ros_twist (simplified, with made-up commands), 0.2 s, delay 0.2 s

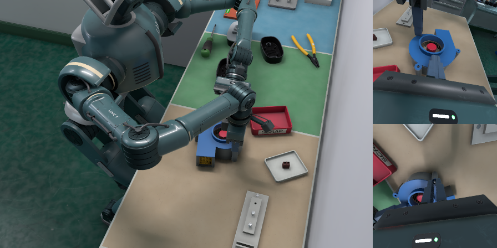R 461 -108 69, 0 0 -100, 21 -98 0, 8. L 388 -14 70, 12 -89 -45, -99 -13 -1, 0. Base. Camera 685 -856 1062, -30 58 -76, 90 44 -2

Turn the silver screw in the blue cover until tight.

right_twist: {linear: {x: -0.002, y: 0.000, z: 0.000}, angular: {x: 0.01, y: 0.00, z: -1.95}}
right_gripper: {position: 0.005}
left_twist: {linear: {x: 0.000, y: 0.000, z: 0.000}, angular: {x: 0.00, y: 0.00, z: 0.00}}
left_gripper: {position: 0.000}
cmd_vel: {linear: {x: 0.000, y: 0.000}, angular: {z: 0.00}}
